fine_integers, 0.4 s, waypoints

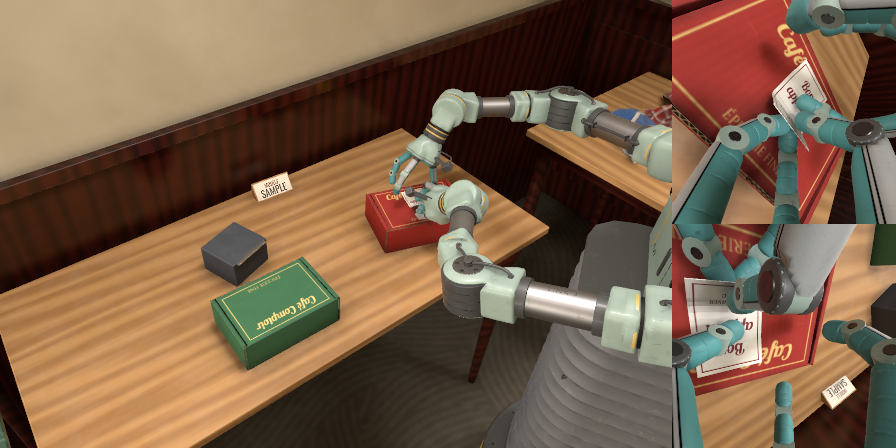R 660 -225 896, 29 48 -83, 85 26 45, 77, tips 0 -48 146, 40 23 146, -40 23 146. L 590 -203 874, 50 -56 -67, 44 -50 75, 5, tips 0 20 145, 5 1 146, -6 1 147. Base. Camera 345 884 1796, 31 -68 -67, -91 -42 0
66016,-22491,89561,-16671,-24730,-9109,7730,0,-4759,14613,4029,2324,14639,-3984,2268,14624,59015,-20281,87441,21790,8236,3741,453,0,1955,14494,521,95,14572,-581,125,14667,0,0,0

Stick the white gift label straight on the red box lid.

65916,-22656,88786,-16674,-24800,-9127,8385,0,-5632,14702,4065,2333,14642,-4009,2294,14627,56642,-17645,88861,21785,8236,3737,1324,0,2192,14632,-841,462,13742,1007,600,13680,-3,5,1
